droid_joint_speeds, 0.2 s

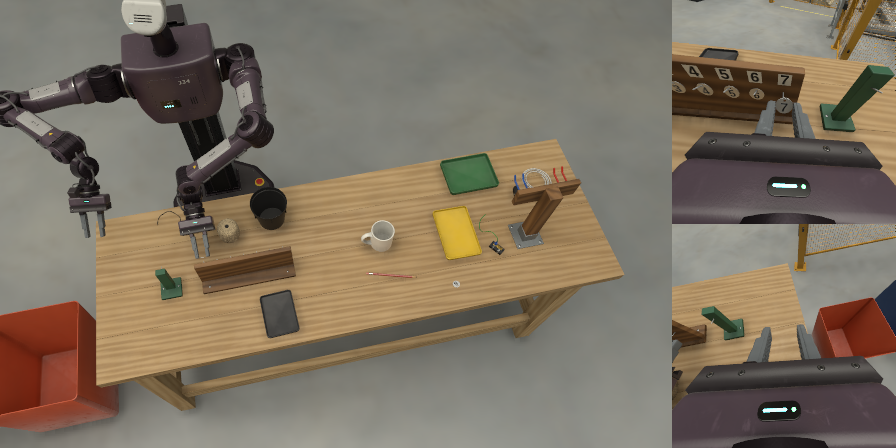R joints 110 83 -104 129 -60 -34 -45, 529 -327 222, 76 -10 -65, -14 -99 0, 36. L joints 94 5 -120 91 -54 -62 -7, 610 -24 98, 91 0 -42, 0 -100 0, 24. Torso joints 731. Base. Camera 1443 252 1729, -46 10 -88, 21 98 0

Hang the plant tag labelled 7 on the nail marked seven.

[0.00, 0.06, 0.02, 0.00, 0.01, 0.03, -0.06, 0.67, 0.01, -0.02, -0.04, -0.05, 0.07, 0.01, -0.05, 0.82, 0.000, 0.000, 0.000, 0.00]
